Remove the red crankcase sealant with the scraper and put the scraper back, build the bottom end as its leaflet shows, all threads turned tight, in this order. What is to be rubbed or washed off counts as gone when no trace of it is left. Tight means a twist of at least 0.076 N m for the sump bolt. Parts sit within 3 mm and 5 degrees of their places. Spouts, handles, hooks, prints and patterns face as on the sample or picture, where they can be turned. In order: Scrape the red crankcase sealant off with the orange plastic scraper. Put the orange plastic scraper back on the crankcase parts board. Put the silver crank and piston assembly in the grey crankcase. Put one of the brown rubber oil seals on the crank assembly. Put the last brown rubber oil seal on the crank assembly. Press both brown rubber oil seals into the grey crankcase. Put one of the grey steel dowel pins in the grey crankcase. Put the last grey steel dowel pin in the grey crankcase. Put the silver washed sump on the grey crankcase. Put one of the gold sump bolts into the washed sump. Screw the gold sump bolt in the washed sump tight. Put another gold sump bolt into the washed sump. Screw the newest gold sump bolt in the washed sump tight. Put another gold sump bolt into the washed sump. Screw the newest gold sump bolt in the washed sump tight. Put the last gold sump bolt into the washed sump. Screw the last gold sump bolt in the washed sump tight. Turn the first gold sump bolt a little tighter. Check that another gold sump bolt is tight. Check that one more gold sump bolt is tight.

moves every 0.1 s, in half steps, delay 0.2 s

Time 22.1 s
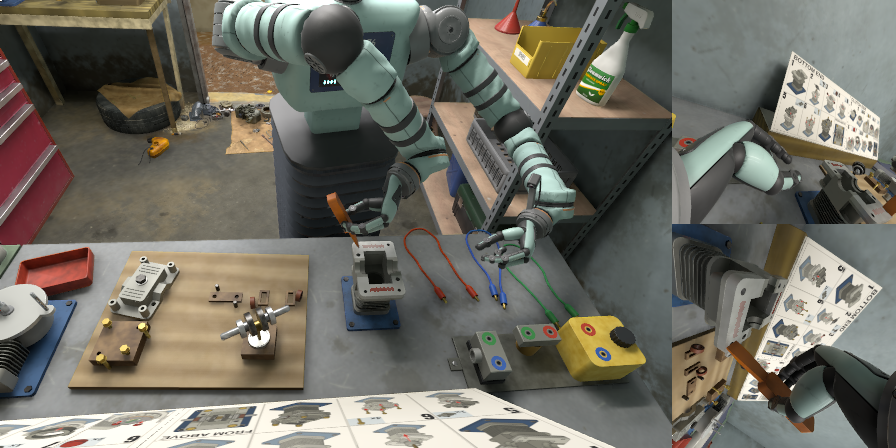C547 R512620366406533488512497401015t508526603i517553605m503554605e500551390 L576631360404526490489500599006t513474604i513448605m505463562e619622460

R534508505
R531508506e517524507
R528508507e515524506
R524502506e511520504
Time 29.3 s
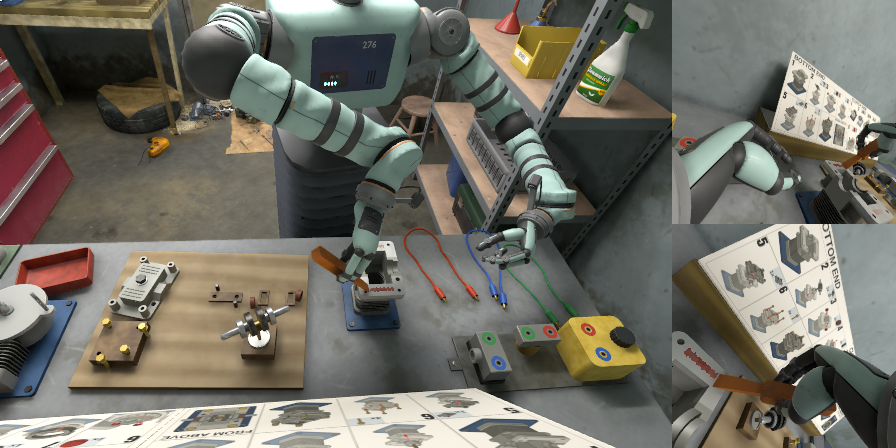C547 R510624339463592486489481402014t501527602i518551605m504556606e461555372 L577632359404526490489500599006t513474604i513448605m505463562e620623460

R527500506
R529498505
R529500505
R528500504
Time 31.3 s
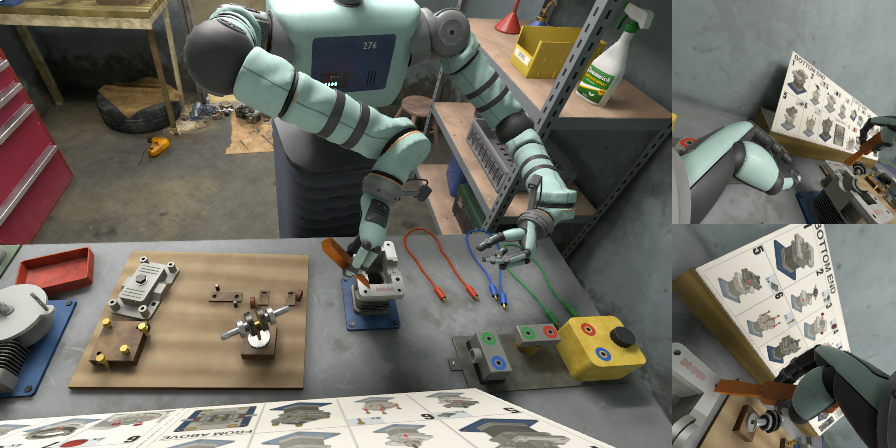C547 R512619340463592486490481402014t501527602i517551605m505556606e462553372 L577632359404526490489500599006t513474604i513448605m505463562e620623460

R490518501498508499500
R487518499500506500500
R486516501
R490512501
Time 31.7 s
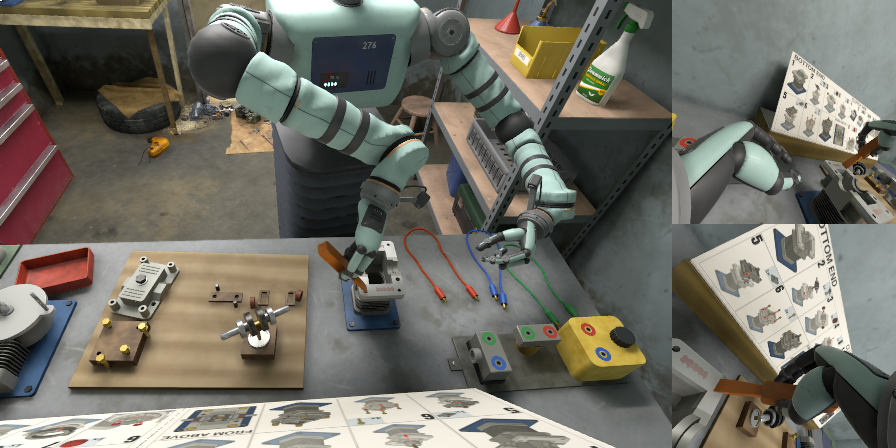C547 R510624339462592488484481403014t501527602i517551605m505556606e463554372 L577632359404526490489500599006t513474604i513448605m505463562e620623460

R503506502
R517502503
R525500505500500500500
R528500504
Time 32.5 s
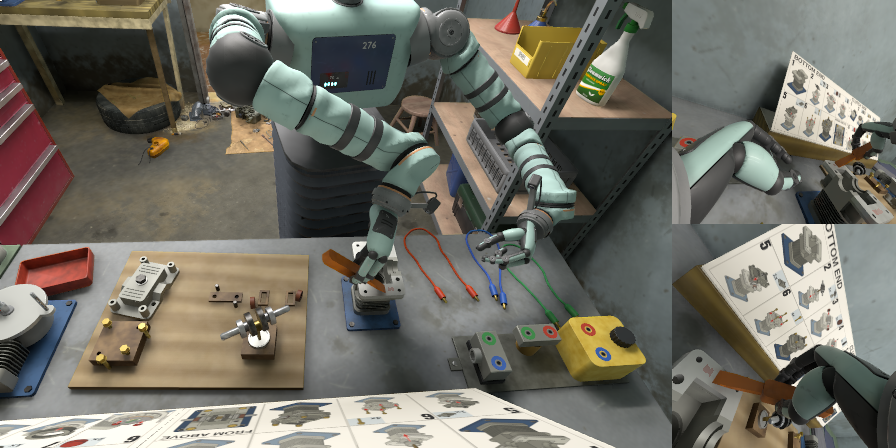C547 R518625340463592488484481403014t501527602i517551605m503555606e470557373 L577632359404526490489500599006t513474604i513448605m505463562e620623460

R525488505
R518480505
R505476516
R491478532
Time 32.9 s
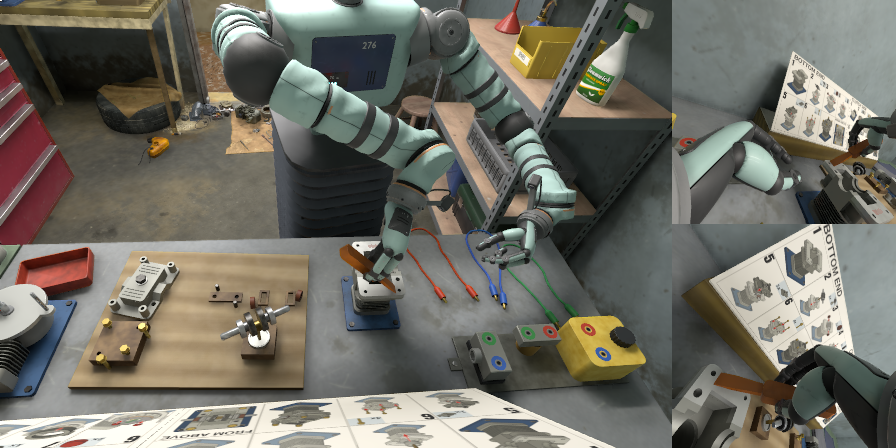C547 R523623341463592488484481403014t501527602i517551605m502555606e474556374 L577632359404526490489500599006t513474604i513448605m505463562e620623460

R472484551
R456492570
R451494576e483466506
R452494574e483468506
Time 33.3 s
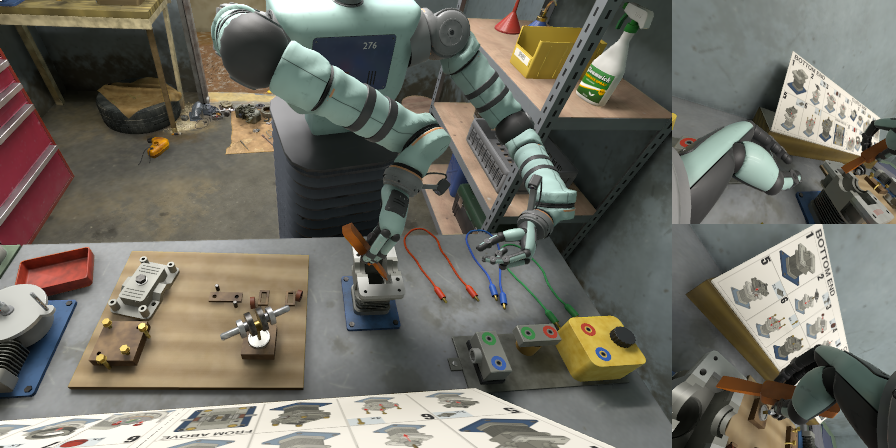C547 R518621351463592487484480403014t502526602i517551605m502555606e472548376 L577632359404526490489500599006t513474604i513448605m505463562e620623460

R460496560
R469498542
R485496523
hold
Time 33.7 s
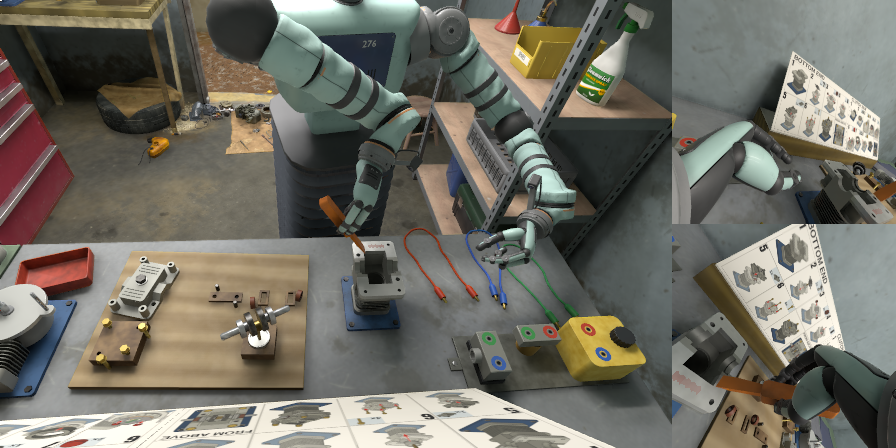C547 R509620365463592488484481403014t502526602i517552605m502555606e469542377 L577632359404526490489500599006t513474604i513448605m505463562e619622460

Rt513534483
hold
hold
hold
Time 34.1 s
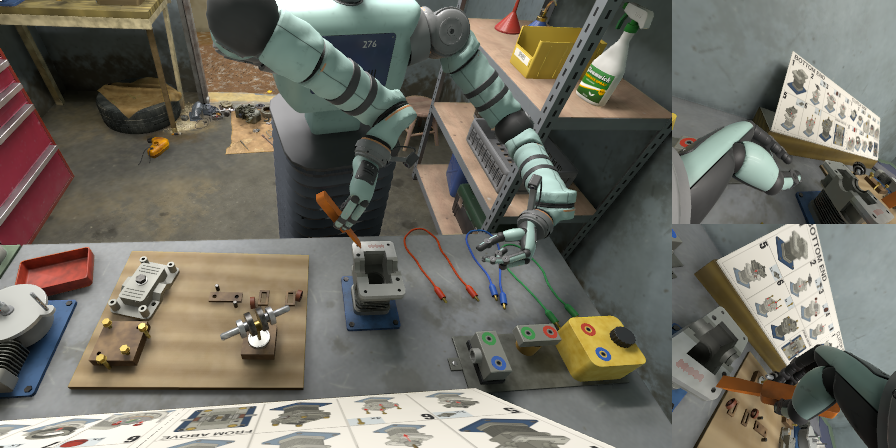C547 R509620365463592488484481403014t502527602i517551605m502555606e470541378 L577632359404526490489500599006t513474604i513448605m505463562e619622460

hold
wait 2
R498502503503494499500
R496510503504490500500
R490516501504492500500
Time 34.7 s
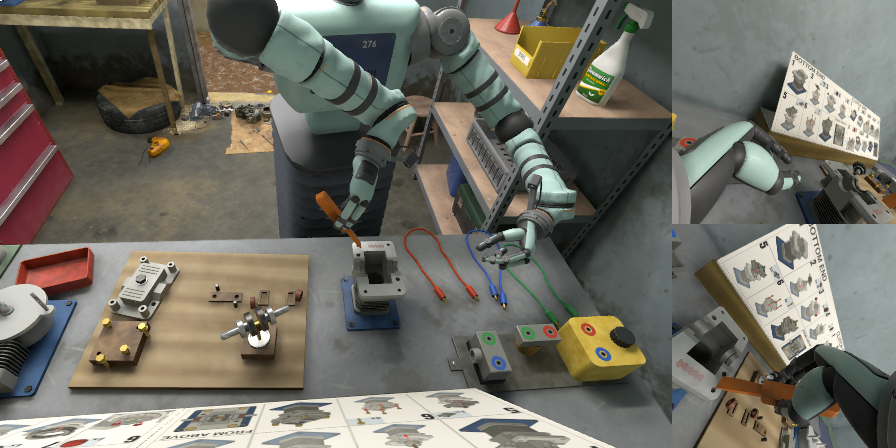C547 R509620365463592488486482403014t502527602i517551605m502555606e469542377 L577632359404526490489500599006t513474604i513448605m505463562e619622460

R486518501503494499500
R488514500
R493512501
R505506503
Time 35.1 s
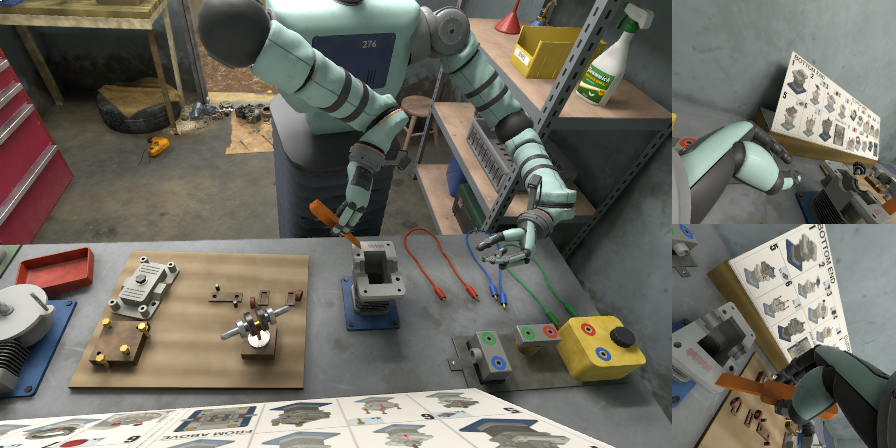C547 R507624365464592488490484402014t501527602i517551605m502555606e467545375 L577632359404526490489500599006t513474604i513448605m505463562e619622460

R516502504t513533484i500481491
R523500504
R528498504e522512501
R528498504
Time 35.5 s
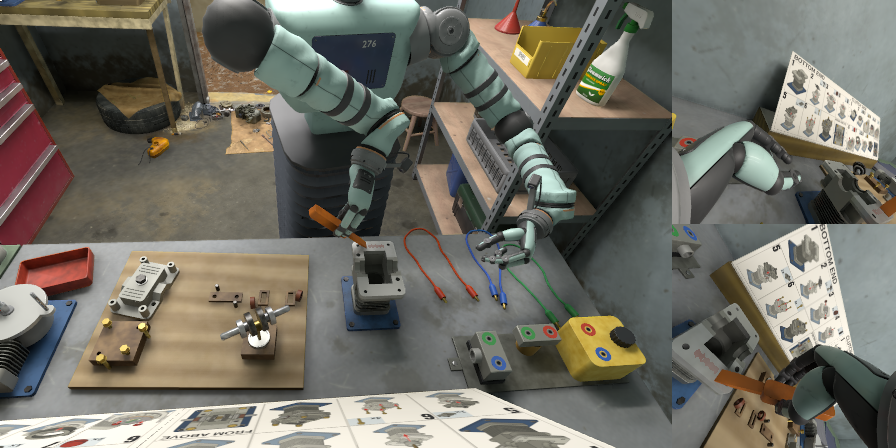C547 R511625365464592488490484402014t500527602i517551604m502555606e470546376 L577632359404526490489500599006t513474604i513448605m505463562e619622460

R525500505
R525498505
R525496505
R523488504
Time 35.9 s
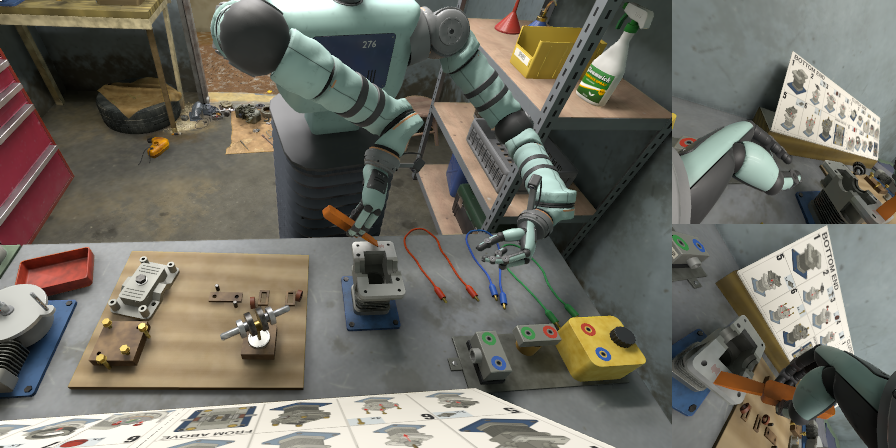C547 R517625366464592488490484402014t500527602i517551604m502555606e475547377 L577632359404526490489500599006t513474604i513448605m505463562e620623460

R521480503
R517474498
R516470493
R512472486
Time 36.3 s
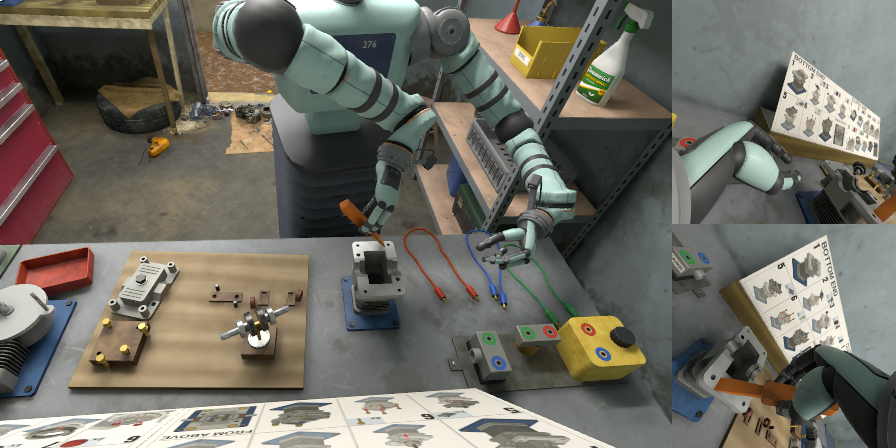C547 R522622366463592488490484402014t500527602i517551604m502555606e478546379 L577632359404526490489500599006t513474604i513448605m505463562e620623460

R509478484
R503486490
hold
hold
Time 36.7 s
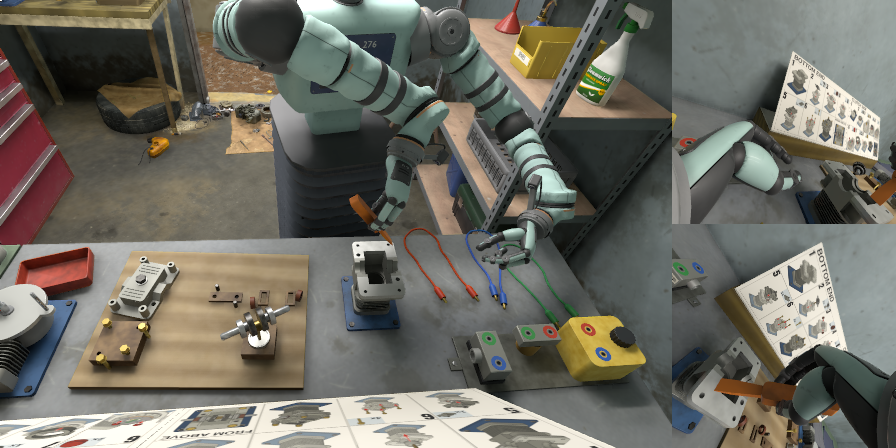C547 R524618363463592489490484402014t500527602i517551604m502555606e478544379 L577632359404526490489500599006t513474604i513448605m505463562e620622460

hold
R484496496502492497500e474516485
R467496489505484496500i500482493m502483491
R441498478510476494500
R422502472515468490500
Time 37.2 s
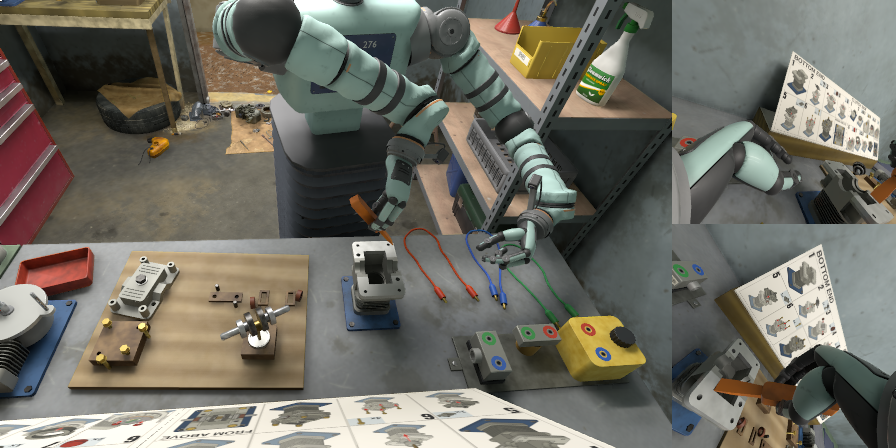C547 R521617362466593488496486401014t500527602i517551604m503555605e471546376 L577632359404526490489500599006t513474604i513448605m505463562e620623460

R407506466517460486500
R398510461517456486500t515533484m499482490
R394516459516456488500
R396520460516456488500
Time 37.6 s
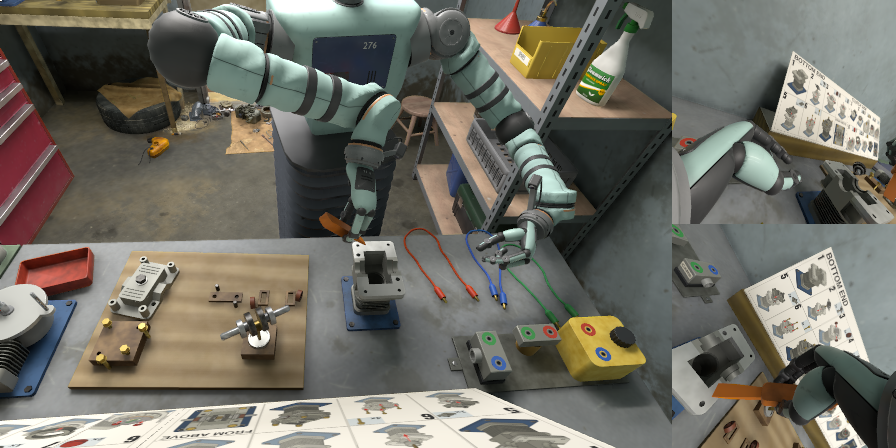C547 R503619354477597491524497403013t499527602i517550605m504555605e435556373 L576632359404526490489500599006t513474604i513448605m505463562e620623460

R399522459516456488500
R401526460517456486500m503483491
R402530461517454486500
R403534460517454486500
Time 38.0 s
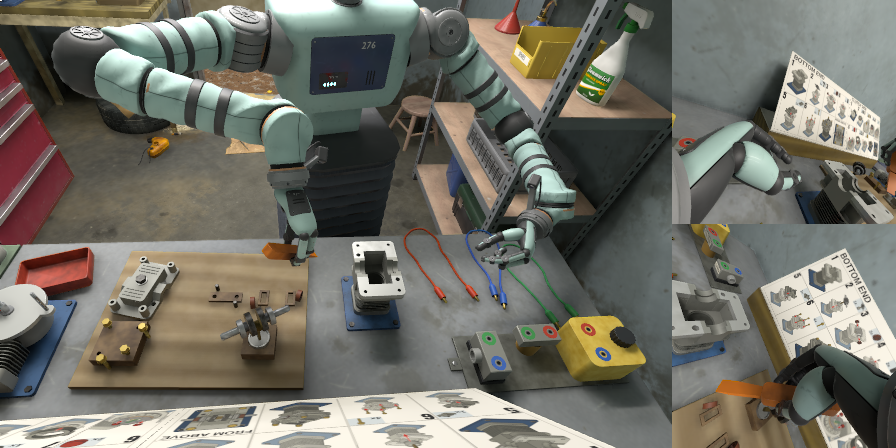C547 R483624346487599497551504414014t500526602i517551605m501555605e404562387 L576632359404526490489500599006t513474604i513448605m505463562e620623460

R405540461515454485500
R410544461514454487500
R418552463514454487500
R431560468517452486500
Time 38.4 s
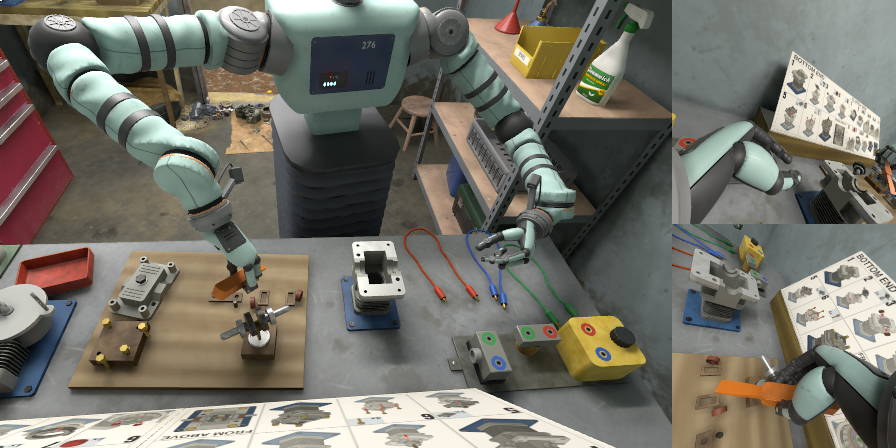C547 R462633337496600507577508437014t500526602i517550605m502555605e395565396 L576632359404526490489500599006t513474604i513448605m505463562e620623460

R446562474515454485500
R461560480512458486500
R477556487509470491500e545578465
R494550494506480497500e541572475
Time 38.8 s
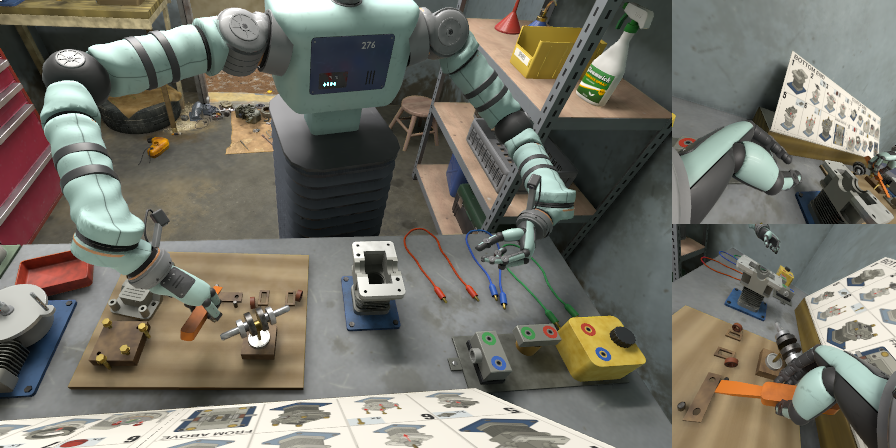C547 R447649330503598521596503472014t500526602i517550605m502555605e400580389 L576632359404526490489500599006t513474604i513448605m505463562e620623460

R505542498503490499500e533554486
R512534500e525540489
R511524501e516530495
R509518500e515524494
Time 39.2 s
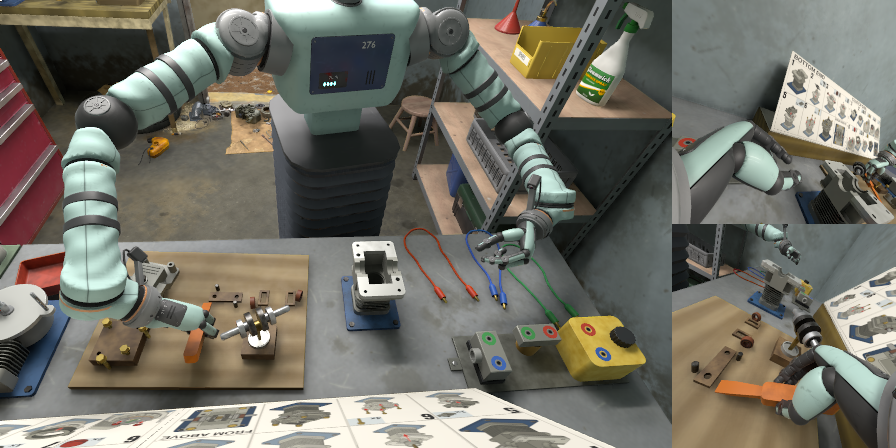C547 R447658329503597525598502481014t500526602i517550605m502555605e407592387 L576632359404526490489500599006t513474604i513448605m505463562e620623460

R509514500e514520496
R506512501e512520495
R504508500e511516497
R503506502e508514498
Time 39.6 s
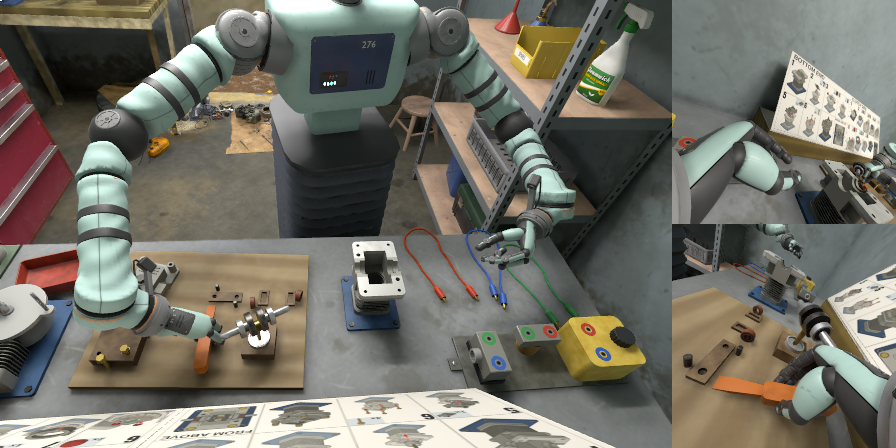C547 R449663328503597525598502481013t499527602i517550605m503555605e409597386 L576632359404526490489500599006t513474604i513448605m505463562e620623460

hold
hold
Rt516534484i500485493
hold
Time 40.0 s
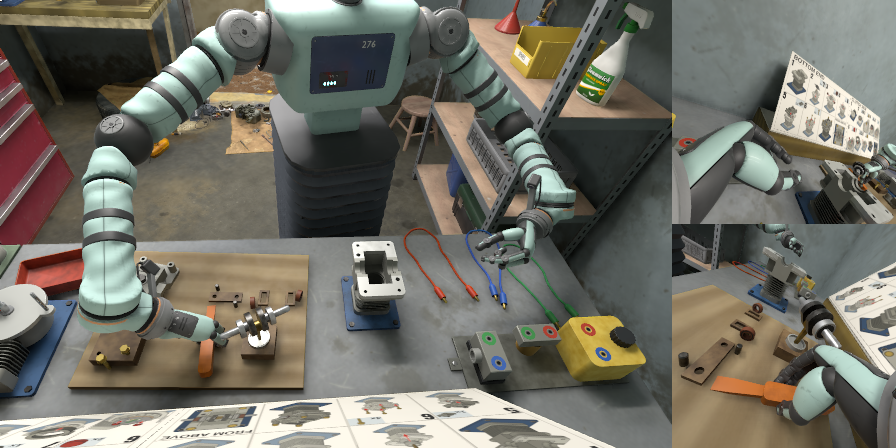C547 R449664328503597524598502481013t499527602i517549604m503555605e410598386 L576632359404526490489500599006t513474604i513448605m505463562e620623460

R499498502
Rt517534484i498487495m501482491
hold
hold
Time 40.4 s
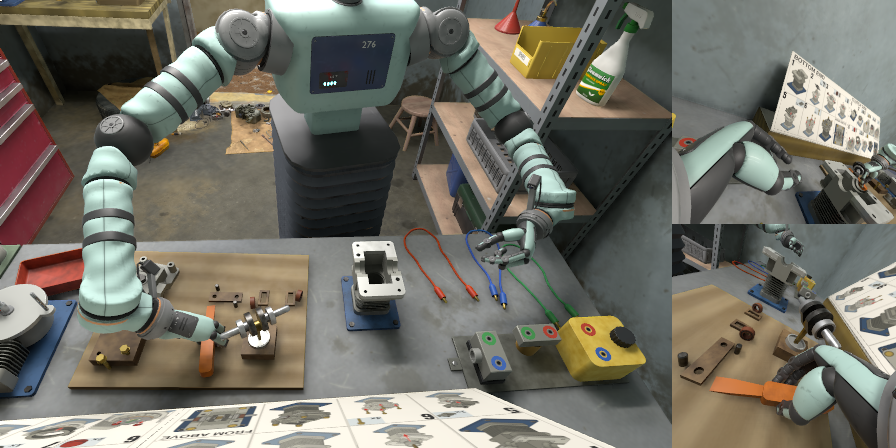C547 R449664328503597524598502480013t500527602i520549604m503555605e409598386 L576632359404526490489500599006t513474604i513448605m505463562e620623460

R501496503
hold
hold
hold
Ri497486494m501483492
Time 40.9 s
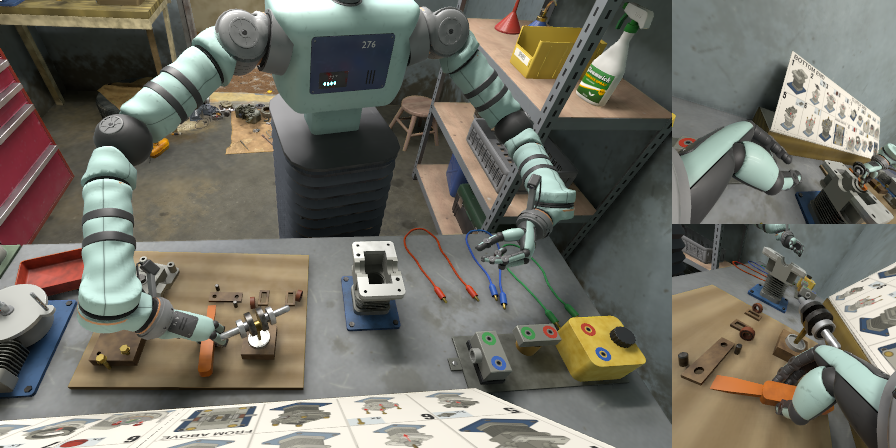C547 R449664328503597524598502481013t500527602i520549604m503555605e409598386 L576632359404526490489500599006t513474604i513448605m505463562e620623460

Rt508517495i498493497m500491496
Rt500499500i501500500m499500500
R499498502500500500500i501501500m499501500
Rt501499500i501501500m500502500
Rt501499500i500502500m500502500
Rt501498500i501503500m500503500
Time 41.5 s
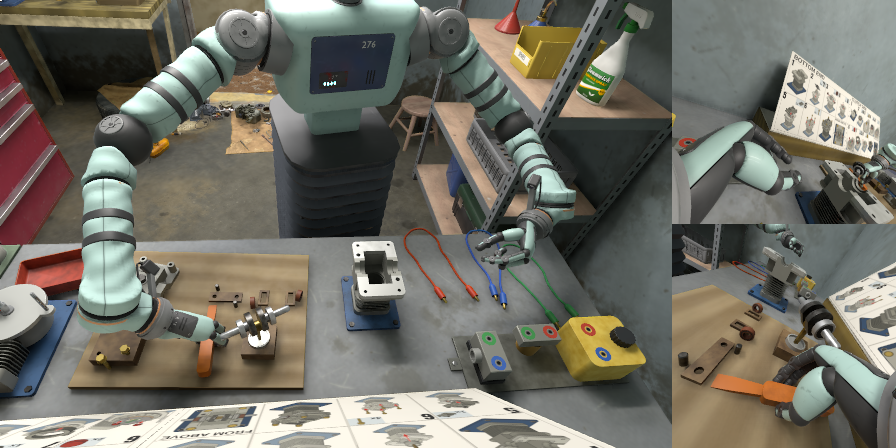C547 R449664328503597525598502481018t499524602i520551605m503557606e410598386 L576632359404526490489500599006t513474604i513448605m505463562e620623460

Rt506494501i500507500m500505499
R501496503t509495502i499506501
Rt509497502i498504501m500501500
Rt507500501m500498500
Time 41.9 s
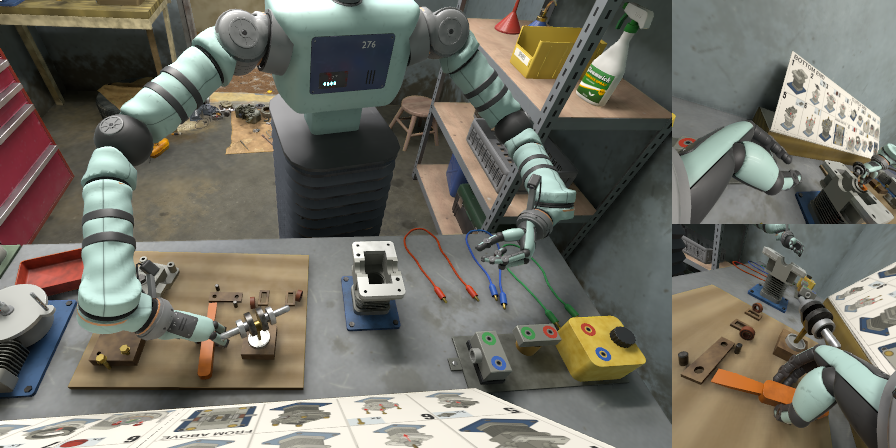C547 R449664328503597525598502481027t505520603i520557605m503561605e409598386 L576632359404526490489500599006t513474604i513448605m505463562e620623460

Ri499501500
Rt503501500
Rm500499500
hold
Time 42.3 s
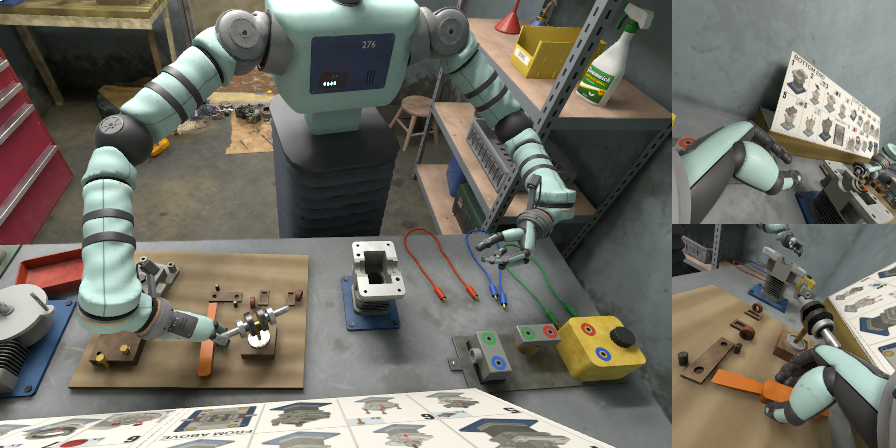C547 R449664328503597525598502481027t511519604i518559605m503560605e409598386 L576632359404526490489500599006t513474604i513448605m505463562e620623460

R501494503
R501492503
R497480505498500499500
R493464505
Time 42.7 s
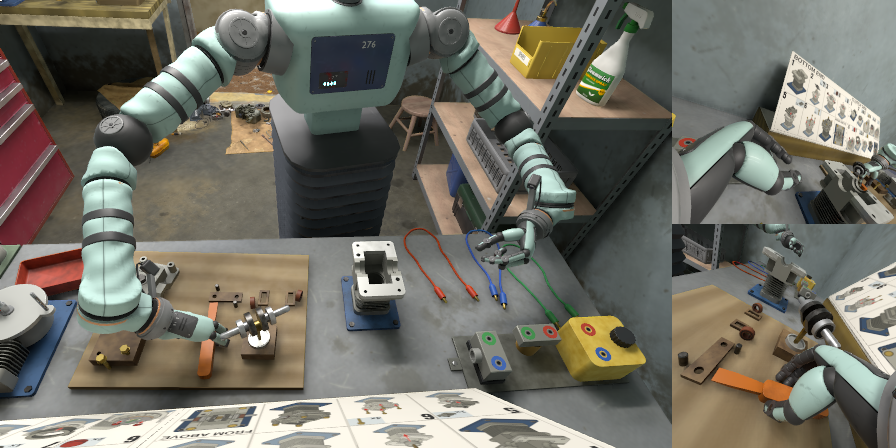C547 R449663328503597525598502481027t512519604i518559605m503559605e409598386 L576632359404526490489500599006t513474604i513448605m505463562e620623460

R485454506
R483448506
R485452506
R488464505
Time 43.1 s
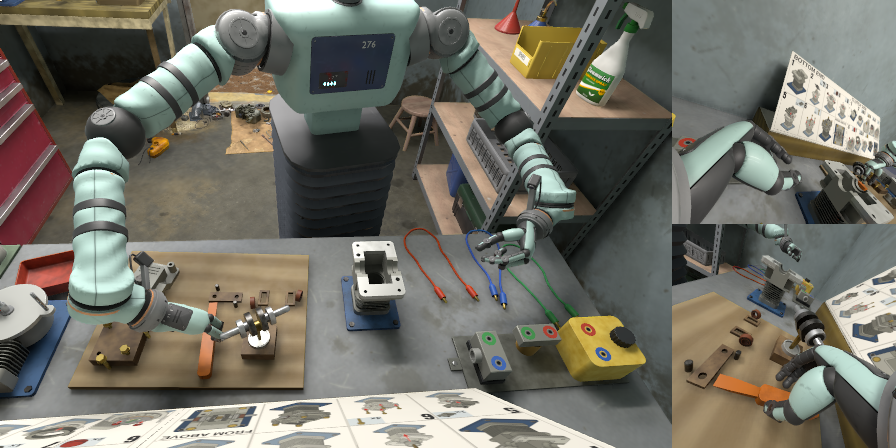C547 R447656329503597524598502481027t512519604i518559605m503559605e405593388 L576632359404526490489500599006t513474604i513448605m505463562e620623460

R492478502
hold
R501496503
hold
